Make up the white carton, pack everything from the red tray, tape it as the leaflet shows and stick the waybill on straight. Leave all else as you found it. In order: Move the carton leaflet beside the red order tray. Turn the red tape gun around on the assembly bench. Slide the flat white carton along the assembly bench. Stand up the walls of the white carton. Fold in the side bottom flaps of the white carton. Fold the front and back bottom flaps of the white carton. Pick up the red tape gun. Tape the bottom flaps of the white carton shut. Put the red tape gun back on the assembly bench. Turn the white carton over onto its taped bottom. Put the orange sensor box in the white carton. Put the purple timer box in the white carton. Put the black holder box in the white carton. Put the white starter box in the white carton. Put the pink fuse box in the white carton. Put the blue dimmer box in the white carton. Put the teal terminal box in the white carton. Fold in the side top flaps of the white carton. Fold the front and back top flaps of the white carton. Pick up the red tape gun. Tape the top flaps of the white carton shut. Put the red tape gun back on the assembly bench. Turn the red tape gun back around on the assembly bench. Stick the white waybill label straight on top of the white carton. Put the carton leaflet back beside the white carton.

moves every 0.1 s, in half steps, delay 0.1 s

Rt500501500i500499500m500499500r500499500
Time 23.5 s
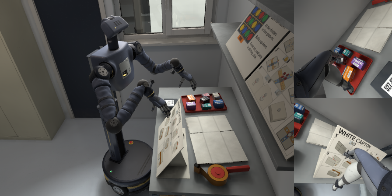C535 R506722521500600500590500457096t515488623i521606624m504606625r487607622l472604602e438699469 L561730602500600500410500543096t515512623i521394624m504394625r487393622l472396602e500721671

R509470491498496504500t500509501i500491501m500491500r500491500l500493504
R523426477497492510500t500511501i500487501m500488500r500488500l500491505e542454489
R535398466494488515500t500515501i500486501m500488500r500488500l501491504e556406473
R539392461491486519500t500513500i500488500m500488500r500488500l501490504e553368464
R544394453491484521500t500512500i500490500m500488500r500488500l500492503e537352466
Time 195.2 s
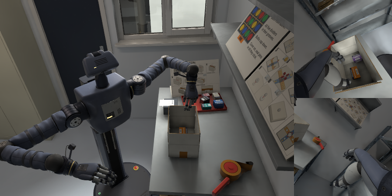C535 R438701384550587494586450489089t515495624i521599625m504599625r487599622l472599605e320682416 L549706522480598506493492599062t515492624i524415625m506415625r490460566l479461559e517672608

L566504611501484490500
L566510611501482490500
L566520611499482490500
L567532609499484492500
L565542607501486492500
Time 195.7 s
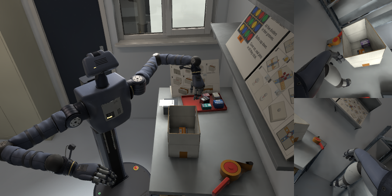C535 R438701384550587494586450489089t515495624i521599625m504599625r487599622l472599605e320682416 L569712554487599502475495597062t515492624i524415625m506415625r490460566l479461559e504672615

L563548603501486492500
L561552603501486492500
L561552603499484490500
L561552603499484490500
L563552603501486492500
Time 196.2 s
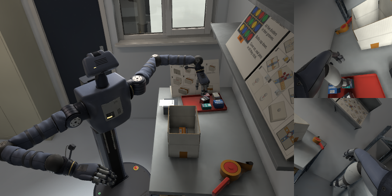C535 R438701384550587494586450489089t515495624i521599625m504599625r487599622l472599605e320682416 L585725582494600500462498592062t515492624i524415625m506415625r490460566l479461559e504675616

L564552601501486492500
L560560595501486492500
L552570583501488492500
L534584553501492494500
L517590522
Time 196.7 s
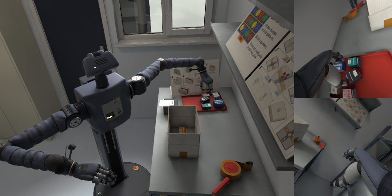C535 R439701384550587494586450489089t515495624i521599625m504599625r487599622l472599605e320682416 L598742602499600500453500588062t515492624i524415625m506415625r490460566l479461559e514682610

L505560505
L502522498
hold
L498498500
hold
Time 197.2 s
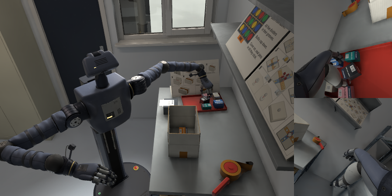C535 R438701384550587494586450489089t515495624i521599625m504599625r487599622l472599605e320681416 L598750603500600500453500588062t515492624i524415625m506415625r490460566l479461559e516685609

hold
L502526500
L502548500
L504554499
L502544498
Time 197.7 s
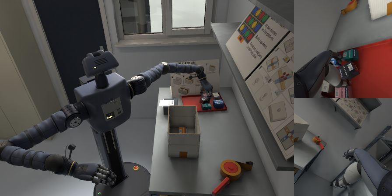C535 R438701384549587494586450489089t515495624i521599625m504599625r487599622l472599605e320681416 L599758603500600500453500588062t515492624i524415625m506415625r490460566l479461559e518688607

L500526500
hold
hold
hold
Lt500495500i500504500m500504500
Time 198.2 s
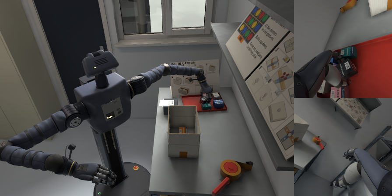C535 R438701384550587494586450489089t515495624i521599625m504599625r487599622l472599605e320681416 L599761603500600500453500588062t515492624i524415625m506415625r490460566l479461559e519690607

Lt500494500i500505500m500505500
Li500505500
Lt500495500i500505500m500505500
Lt500496500i500505500m500505500
Lt500496500i500505500
Lt500496500i500505500m500504500
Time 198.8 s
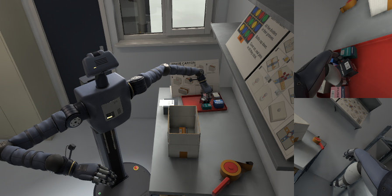C535 R438701384549587494586450489089t515495624i521599625m504599625r487599622l472599605e320681416 L599761603500600500453500588045t515485624i524424626m506424625r490460566l479461559e518690607

Lt500499500i500501500m501500500
L500500500t501492499i500503499m500503499r500500499l500500499
Lt501484498i499506499m500506499r500500497l501500497
L500494500t502479496i499509498m499509497
L500470500i499509499m500509498r500500497l501499497
L498440498t501480496i499512498m500511497r500500497l501499497
L492408487500502500500
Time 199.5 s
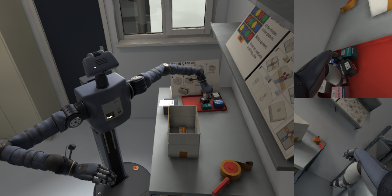C535 R439701384549587494586450489089t515495624i521599625m504599625r487599622l472599605e320681416 L599757603500600500453500588042t515482624i524424625m506424625r490460562l479460556e517687608

L486392470500504500500r500500497l500500498
L473400442500508500500r500500497l500500498
L462416417500512500500
L456428404500514500500r499499498l500499498
L456432402498516502500
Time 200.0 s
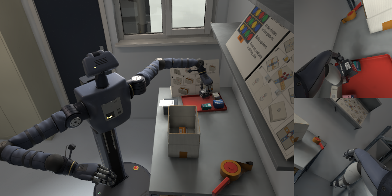C535 R438701384549587494586450489089t515495624i521599625m504599625r487599622l472599605e320681416 L592732589501600501459500591042t515482624i524425625m507425625r491460558l479460553e506678615

L456432402498516502500
L454432401498514502500r500499499l500499499
L454432403500514502500
L454432403500516500500
L455436399498516500500r500499499
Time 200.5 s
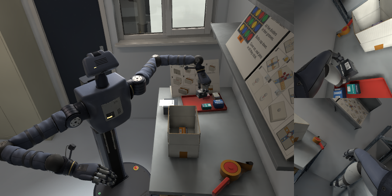C535 R438701384549587494586450489089t515495624i521599625m504599625r487599622l472599605e320681416 L580714563500600501472499596042t515482624i524425625m507425625r490458557l478458551e504673615

L453444397498516502500
L452462391500516502500
L448478386500516500500
L446490384498516500500
L446498386498516502500
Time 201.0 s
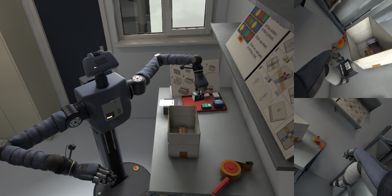C535 R439701384549587494586450489089t515495624i521599625m504599625r487599622l472599605e320681416 L567703534501600501487499599042t515482624i524425625m507425625r490458556l478458551e512672611

L448502384498516502500
L448502384498516500500e567512452
L446502384500516500500e574518441
L446500384500516500500
L446500384498516500500
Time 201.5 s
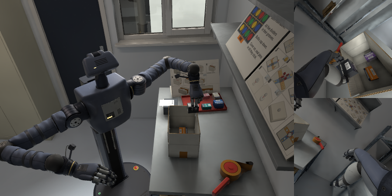C535 R439701384549587494586450489089t515495624i521599625m504599625r487599622l472599605e320682416 L553704503500600501501499600042t515482624i524425625m507425625r490458556l478458551e531675597

L449500393498514500500
L468500433498508500500
L489500476
hold
hold
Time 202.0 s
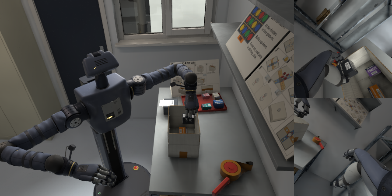C535 R439701384549587494586450489089t515495624i521599625m504599625r487599622l472599605e320682416 L544704485500600500510500600042t515482624i524425625m507425625r490458556l478458551e541678585

hold
hold
L500548498500502500500
L498596500
L498620502500502500500
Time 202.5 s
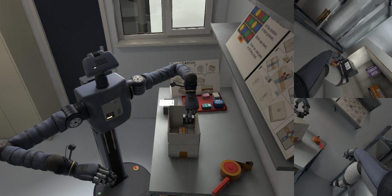C535 R438701384550587494586450489089t515495624i521599625m504599625r487599622l472599605e320682416 L544710485500600500510500599042t515482624i524425625m507425625r490458556l478458551e539678587

L500618500500502500500
L500614498
L500610498500502500500
L500610500
L500606502
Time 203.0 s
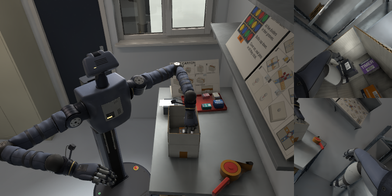C535 R438701384549587494586450489089t515495624i521599625m504599625r487599622l472599605e320682416 L544741485500600500512500599042t515482624i524425625m507425625r490458556l478458551e540681586

L500584502
L498560500
L500540500
L500528500
L500514500
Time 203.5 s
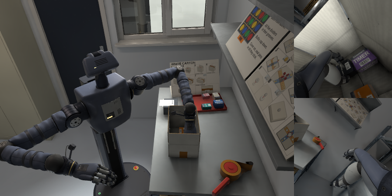C535 R439701384550587494586450489089t515495624i521599625m504599625r487599622l472599605e320682416 L544759485500600500512500599042t515482624i524425625m507425625r490458556l478458551e541685583

hold
L500502502
Lt503480496i499510499m499510498
Lt502485497i500508499m499508498
Lt501495500i500503500m500503500
L500500500t500501500i500499500m501499500
Lt500502500i500498500m501498500
L500494502t500503500i500497500m500497500
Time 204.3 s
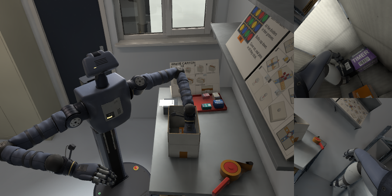C535 R438701384550587494586450489089t515495624i521599625m504599625r487599622l472599605e320682416 L544760485500600500512500599046t515485624i524423625m507423625r490458556l478458551e541685583

L499468506t500503500i500496500m500496500
L497436510t500506500i500493500m500493500r500500503l500502504
L487406521m500494500r500501504l500501503
L482386532r500500505l501502506
L487372526t500501500r500500504
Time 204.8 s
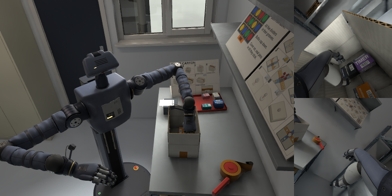C535 R438701384550587494586450489089t515495624i521599625m504599625r487599622l472599605e320682416 L542738490500600500512500599060t515491624i524416625m507416625r490458561l479460556e537678590

L494368513r500500503l500500503e483486522
L499368506l500500502e495500507
L507374509502494502500r500500502l500500502
L529404542504478501500
L553440577506460501500r500500502
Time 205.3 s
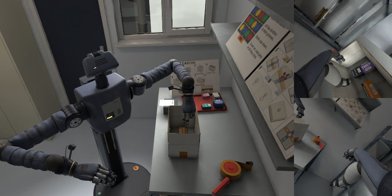C535 R439701384549587494586450489089t515495624i521599625m504599625r487599622l472599605e320682416 L544710494501600501505499600060t515491624i524416625m507415625r490458564l479461559e532675595

L568472601506448501500r500501501e434480562
L573492610506444499500e425484563
L574500610506444499500r500501501e429482551
L577502609506444499500
L575502608508446499500
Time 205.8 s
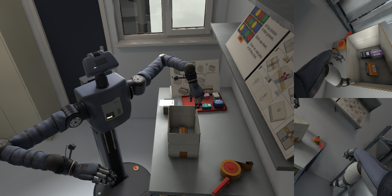C535 R438701384550587494586450489089t515495624i521599625m504599625r487599622l472599605e320682416 L565706526499600506452494587060t515491624i524416625m507415625r490459566l479461559e514669610

L575506608508448499500
L575514608506450499500
L573526608506454499500
L573536606506460499500e483496508
L571542604506464497500e494502503
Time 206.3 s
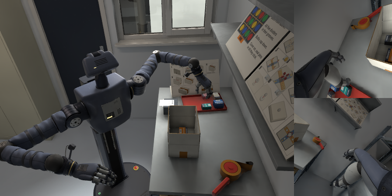C535 R438701384550587494586450489089t515495624i521599625m504599625r487599622l472599605e320682416 L584713555495599510420490560060t515491624i524416625m507415625r490459566l479461559e505665614

L572544602504464497500
L572546602504464499500
L572546602504466499500
L572548602506466499500
L572548602506466499500
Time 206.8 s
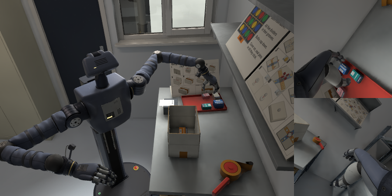C535 R438701384550587494586450489089t515495624i521599625m504599625r487599622l472599605e320682416 L601723580493599512406489533060t515491624i524416625m507415625r490459566l479461559e509666612

L572548602504466499500
L572546602504466497500
L572548600506466497500
L568554596506466499500
L562566585504470499500
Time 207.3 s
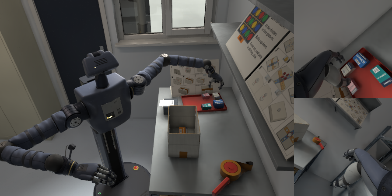C535 R438701384550587494586450489089t515495624i521599625m504599625r487599622l472599605e320682416 L619736607489599512401488502060t515491624i524416625m507415625r490459566l479461559e523672604

L541584554504480499500
L521592523
L508562503
L502522498
L500502500500500498500
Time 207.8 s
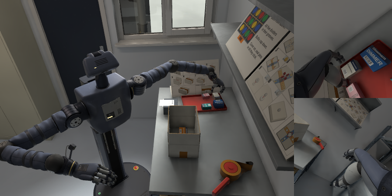C535 R439701384550587494586450489089t515495624i521599625m504599625r487599622l472599605e320682416 L625753615488598513401489493060t515491624i524416625m507415625r490459566l479461559e532678596

hold
L500500498
hold
hold
L500524498
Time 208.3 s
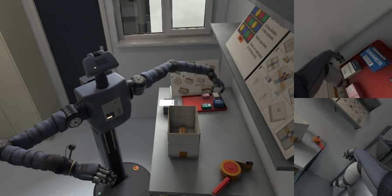C535 R439701384549587494586450489089t515495624i521599625m504599625r487599622l472599605e320682416 L625753615489599513401490493060t515491624i524416625m507415625r490459566l479461559e532678596

L501548496
L503554494
L502546498
L500526500
hold
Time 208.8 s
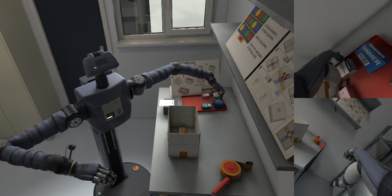C535 R439701384549587494586450489089t515495624i521599625m504599625r487599622l472599605e320682416 L625764614489599513401489493059t515491624i524417625m507416625r490459566l479461559e536681591

L500500500
hold
hold
Lt500496500i500504500m500504500
Lt500495500i500505500m500505500
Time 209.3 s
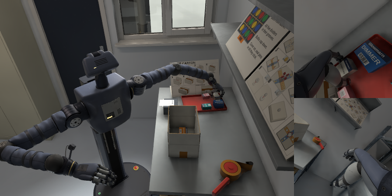C535 R438701384550587494586450489089t515495624i521599625m504599625r487599622l472599605e320682416 L625764614489599513401490493058t515490624i524417625m507416625r490459566l479461559e536681591

hold
Lt500496500i500505500m500505500
Lt500496500i500505500m500505500
Lt500496500i500505500m500505500
Lt500496500i500506500m500505500
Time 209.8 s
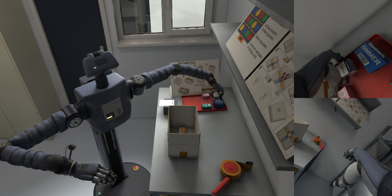C535 R438701384549587494586450489089t515495624i521599625m504599625r487599622l472599605e320682416 L625764614489599513401490493044t515484625i524426626m507425625r490459566l479461559e536681591

Lt500501500i500501500m500505500
Lt500499500i500501500m499500500
Lt501490499i499504499m499502499r500500499l500500499
Lt501481497i499508498m500505498r500500497l500500497
Lt502478495i499511497m500509497l501500497
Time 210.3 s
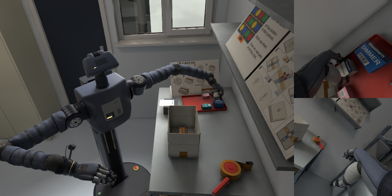C535 R438701384549587494586450489089t515495624i521599625m504599625r487599622l472599605e320682416 L625764614489599513401490493041t515482625i524427625m506426625r490459565l478461558e536681591

L500494500t501480496i499511498r500500497
L498470500t502480496i499512498m500510498r500500497l501499498
L496438498l500499498
L487408488500506500500r500500497l500500498
L476394471500516500500m499510497r500500497l500500498
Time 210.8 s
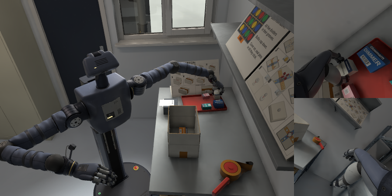C535 R439701384549587494586450489089t515495624i521599625m504599625r487599622l472599605e320682416 L624750612489599513401490496039t515482624i524427626m507427625r490459560l479460554e531677597

L455406446500532500500e430470561
L436428421500544500500r500499497l500499498
L425442408500550500500
L423446405500552502500
L423448405498552502500r499499499l500499499
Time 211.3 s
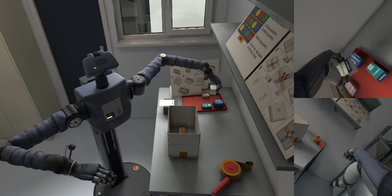C535 R438701384549587494586450489089t515495624i521599625m504599625r487599622l472599605e320682416 L609732594496598518405490531039t515482624i524427626m506427625r491459557l479459552e512669611

L423450405498552504500
L423450405498552504500
L423448405498552502500
L423448405500552502500
L423448405499552504500e485508508
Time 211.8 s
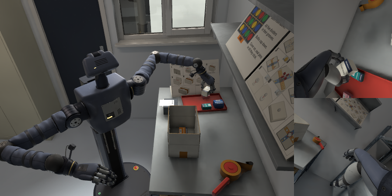C535 R438701384549587494586450489089t515495624i521599625m504599625r487599622l472599605e320682416 L587717567505598518433490574039t515482624i524427626m506427625r490458556l478458551e502667616

L423448405498552504500
L423450405498552504500
L422460403498550504500
L420470399498548502500
L419484397500544502500
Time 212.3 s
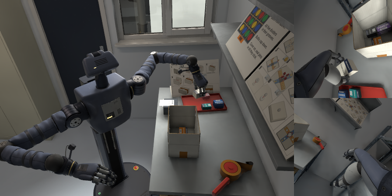C535 R438701384549587494586450489089t515495624i521599625m504599625r487599622l472599605e320682416 L567705542512598514471490595039t515482624i524427626m506427625r490458556l478458551e503669615

L419494397499540504500
L419502397499536504500e549514478
L419504397498536502500
L418502399498536502500
L423502405500532502500
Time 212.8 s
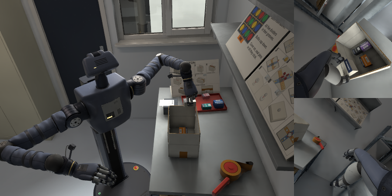C535 R439701384549587494586450489089t515495624i521599625m504599625r487599622l472599605e320682416 L548705517515598510501489599039t515482624i524427626m506427625r490458556l478458551e516671609

L451502441500520502500
L481502477t501480496r500499499
hold
hold
hold
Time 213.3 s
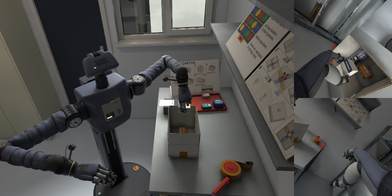C535 R438701385549587494586450489089t515495624i521599625m504599625r487599622l472599605e320682416 L541706510515598509510489599039t515482624i524427626m506427625r490457556l478458551e522672604

hold
L498548498498500500500
L496598498496498499500
L496618499
L498616500e500498502
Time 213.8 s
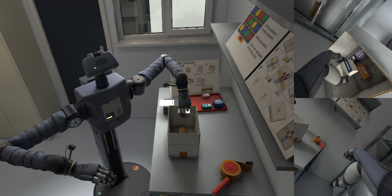C535 R438701384550587494586450489089t515495624i521599625m504599625r487599622l472599605e320682416 L541722509515599508509491599039t515482624i524427626m506427625r490457556l478458551e520670606

L498616500
L498610498
L498588500
L498564502498500498500
L500544502
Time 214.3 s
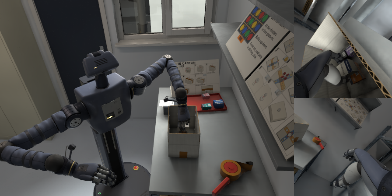C535 R439701384549587494586450489089t515495624i521599625m504599625r487599622l472599605e320682416 L540749509515599507509491599039t515482624i524427626m506427625r490457556l478458551e524670603

L500532502
L500516500
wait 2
Lt501485497i499509498m500507498
L500500500t500495499i500503499m500503499
L500498500t500501500i500499500m500499500
L500492500t500502500i500497500m500498500
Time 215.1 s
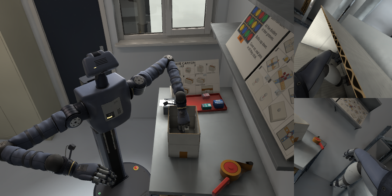C535 R438701384550587494586450489089t515495624i521599625m504599625r487599622l472599605e320682416 L540751509516599507509492599041t514483624i524427625m506427625r490457556l478458551e525671602

L498468498t500502500i500496500m500497500
L495438493t500503500i500496500m500496500
L488406480t500510500i500488500m500488500r500502504l501502502
L482384471t501512500i500486500m500486500r500501504l501503503e500512502
L485372478r500502507l500501504e504518499
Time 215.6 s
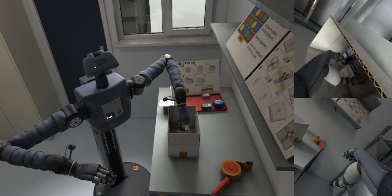C535 R438701384550587494586450489089t515495624i521599625m504599625r487599622l472599605e320682416 L539736506516598507509492599058t514490624i524417626m506417625r490459558l479459552e523671603

L495372491502498500500l500501503
L512386520500484502500m500498500r500500504
L526410546498468502500r500500502l500500502
L541448570494452501500r500500502l501500502
L550482585494442503500r500500502
